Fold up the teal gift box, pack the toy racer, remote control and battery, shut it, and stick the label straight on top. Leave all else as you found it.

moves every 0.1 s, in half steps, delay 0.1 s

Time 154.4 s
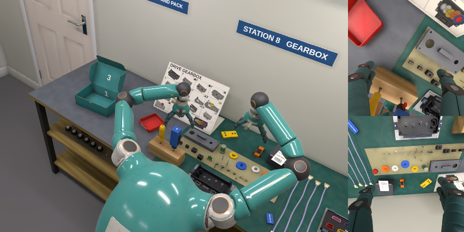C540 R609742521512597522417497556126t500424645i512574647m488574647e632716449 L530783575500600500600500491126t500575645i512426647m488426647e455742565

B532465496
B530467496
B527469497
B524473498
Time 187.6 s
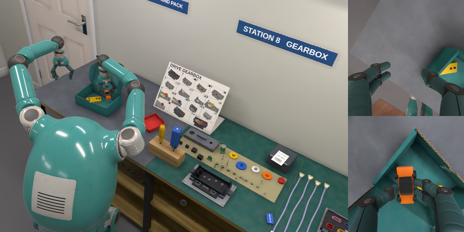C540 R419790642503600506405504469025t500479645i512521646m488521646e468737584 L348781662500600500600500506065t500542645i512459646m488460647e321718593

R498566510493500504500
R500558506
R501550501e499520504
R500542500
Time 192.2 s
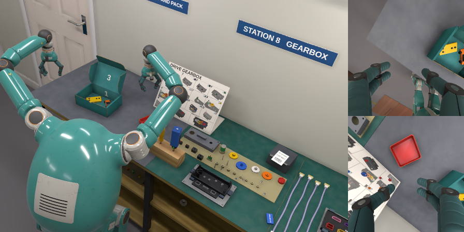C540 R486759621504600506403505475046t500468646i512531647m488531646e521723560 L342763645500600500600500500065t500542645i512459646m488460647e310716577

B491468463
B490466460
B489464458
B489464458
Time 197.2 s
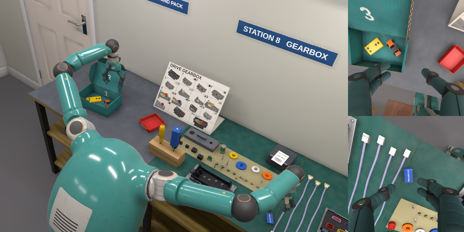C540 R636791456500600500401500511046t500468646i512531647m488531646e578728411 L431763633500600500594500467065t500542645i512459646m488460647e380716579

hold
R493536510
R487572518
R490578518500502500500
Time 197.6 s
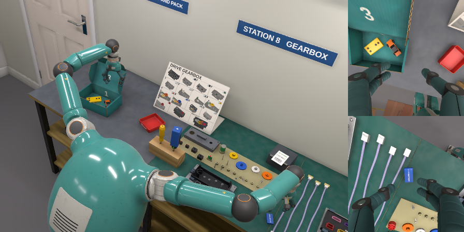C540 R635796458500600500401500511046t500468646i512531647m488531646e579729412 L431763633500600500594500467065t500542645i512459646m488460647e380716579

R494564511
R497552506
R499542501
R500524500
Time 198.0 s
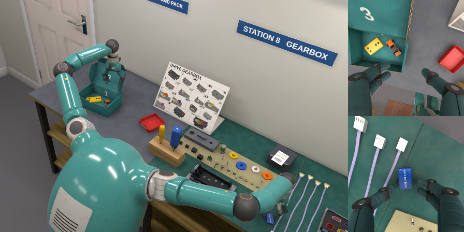C540 R634808460500600500401500512046t500468646i512531647m488531646e580731413 L431763633500600500594500467065t500542645i512459646m488460647e380716579

hold
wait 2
R500500500
Rt500505500i500495500m500495500
hold
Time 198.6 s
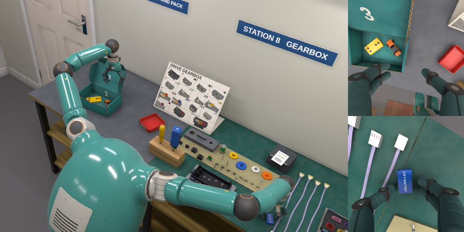C540 R634811460500600500401500512046t500468646i512531646m488531646e581731414 L431763633500600500594500467065t500542645i512459646m488460647e380716579

Rt500505500
Rt500505500i500495500m500495500
Rt500505500i500495500
Rt500505500m500495500
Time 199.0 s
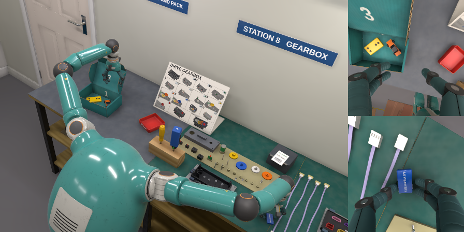C540 R634811460500600500401500512035t500474646i512526646m488526646e581731414 L431763633500600500594500467065t500542645i512459646m488460647e380716579

Rt500505500i500495500m500496500
Rt500503500i500496500m500495500
Rt500501500i500501500m500499500
Rt500506498i500497499m500497499
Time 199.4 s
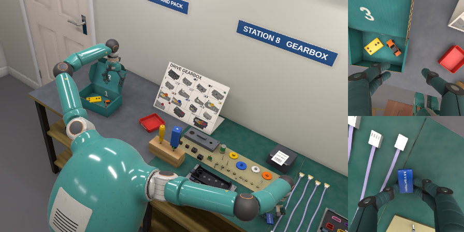C540 R634811460500600500401500512027t500477646i512522647m488522647e580731414 L431763633500600500594500467065t500542645i512459646m488460647e380716579

Rt500511496i500493498m500493498
Rt500515495i500490497m500490497
Rt500513495
Ri500489497m500489497
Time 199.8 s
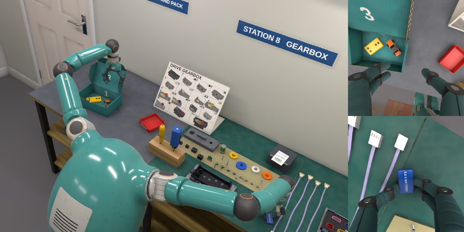C540 R634811460500600500401500512025t500480645i512522646m488522647e581731414 L431763633500600500594500467065t500542645i512459646m488460647e380716579

hold
hold
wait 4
R500478500
R500452500
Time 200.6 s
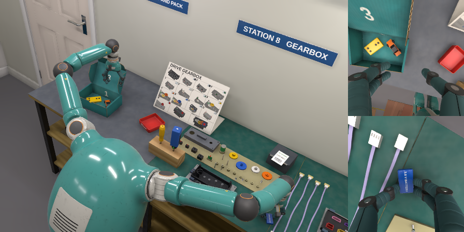C540 R634811460500600500401500512025t500479645i512521646m488522647e581731414 L431763633500600500594500467065t500542645i512459646m488460647e380716579

R500428500
R497418503
R487416512500502500500
R474420525500504500500
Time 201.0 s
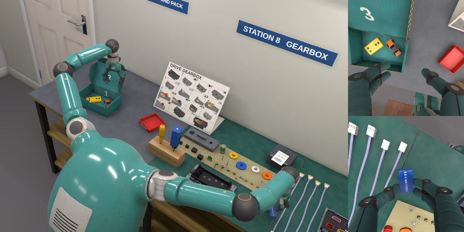C540 R633793461500600500401500512025t500479645i512521646m488522647e578728411 L431763633500600500594500467065t500542645i512459646m488460647e380716579

R452428546500510500500
R432434565501514501500
R421438576500516503500
R418440579500518503500
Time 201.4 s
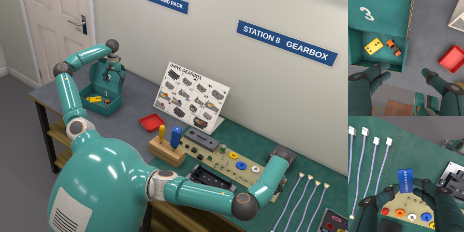C540 R620778473500600500402500521025t500479645i512521646m488522647e579727412 L431763633500600500594500467065t500542645i512459646m488460647e380716579

R416442580500518503500
R417442578501516501500
R415440579500516500500
R421444573499516501500e523502564
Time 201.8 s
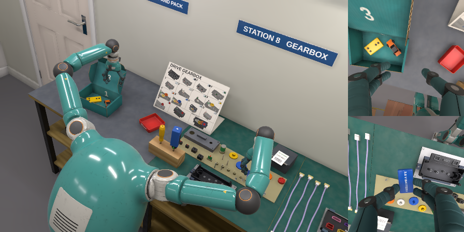C540 R605767488501600500405501531025t500479645i512521646m488522647e582729419 L431763633500600500594500467065t500542645i512459646m488460647e380716579

R451464547500510503500
R483486517
hold
hold
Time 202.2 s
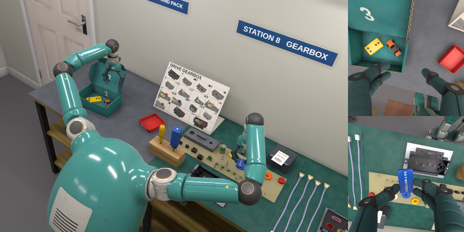C540 R596761496500600500407500537025t500479645i512521646m488522647e585729428 L431763633500600500594500467065t500542645i512459646m488460647e380716579

hold
hold
R500496500 L500494500
R500482500501500499500e501494501 L499480499e497504506
R499464499e501482501 L499462499501500499500e494500508
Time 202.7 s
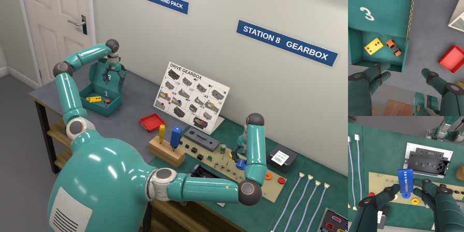C540 R596761496500600500407500537025t500479645i512521646m488522647e585729428 L431763633500600500594500467065t500542645i512459646m488460647e380715579

R500450497e501474504 L499448499e496488507
R499444499e503472509 L499442499501500499500e501476504
R499452499500500500500e501470504 L500448500e501470501
R500456500e499466501 L500454500e503466500
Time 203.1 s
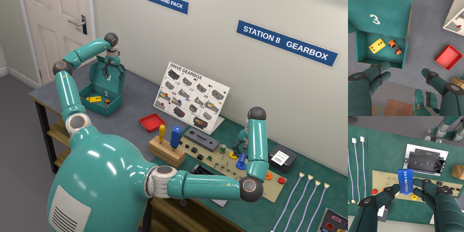C540 R596749496501600501407500537025t500479645i512521646m488522647e586722429 L430751633501600501594499467065t500542645i512459646m488460647e379712581

R500454500501500499500e499464501 L501454499e504462499
R500454500e497466503 L500454500e504460496
R500458500e497468506 L500458500e507464496
R500470500499500501500e494472506 L501470501e509472497
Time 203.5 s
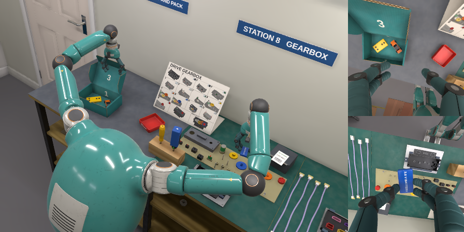C540 R596740496502600502407501537025t500479645i512521646m488522647e585716430 L430741633501600501594499467065t500542645i512459646m488460647e380705580

R500490503497500503500e494474503 L503492503499500501500e510484499
R501504504496500501500 L504506504499500501500e511498503
R503510503t500512496m500488496 L503510503499500501500e507508504
R501504501 L499504501
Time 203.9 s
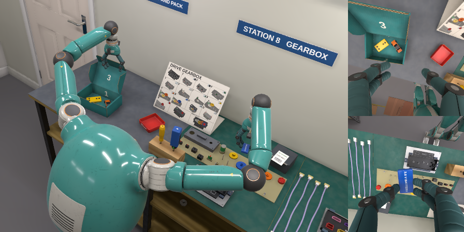C540 R596737496500600500407500537025t500479645i512521646m488522647e584711430 L431739633500600500594500467065t500542645i512459646m488460647e383702580

hold
hold
B500501500
B499504500
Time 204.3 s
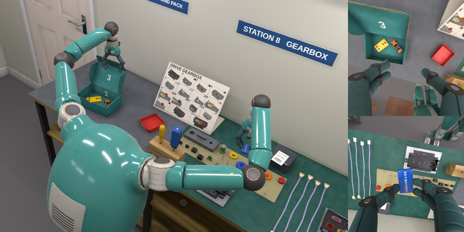C540 R597737496500600500407500537025t500479645i512521646m488521646e584711431 L431739633500600500594500467065t500542645i512459646m488460647e382702580

B498509500
B498515500
B497521500
B496526500
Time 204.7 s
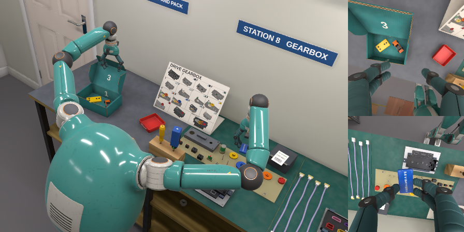C540 R594737497500600500407500537025t500479645i512521646m488521646e581711432 L428739634500600500594500467065t500542645i512459646m488460647e379702582

B495530501
B494532501
B494534500
B494536500
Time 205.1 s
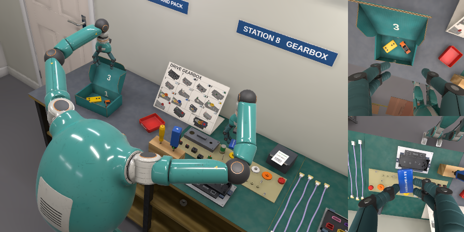C540 R580737504500600500407500537025t500479645i512521646m488521646e566711439 L414739641500600500594500467065t500542645i512459646m488460647e364702588

B494537500
B494535501
B494534501
B495531500
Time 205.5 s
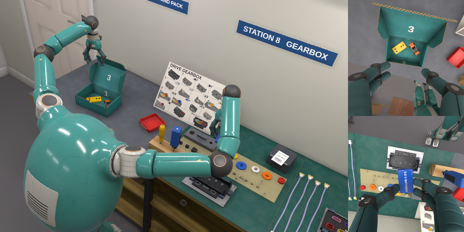C540 R566737511500600500407501537025t500479645i512521646m488521646e552711446 L399739647500600500595500467065t500542645i512459646m488460647e350702595

B496527500
B496523500
B497518500
B498512500
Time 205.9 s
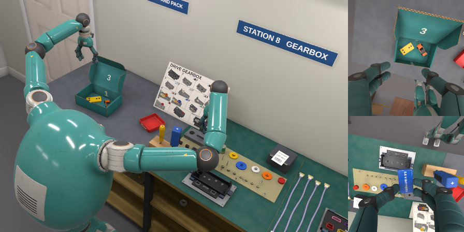C540 R556737515500600500407501537025t500479645i512521646m488521646e544711449 L390739652500600500595500467065t500542645i512459646m488460647e342702598

B499506500
B501503500
B504505500
B509511500
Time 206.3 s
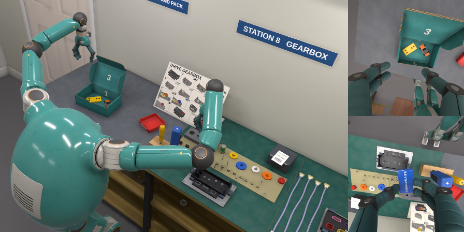C540 R553737516500600500407500537025t500479645i512521646m488521646e541711452 L387739653500600500595500467065t500542645i512459646m488460647e339702601

B513518500
B518523501
B521527501
B524531500
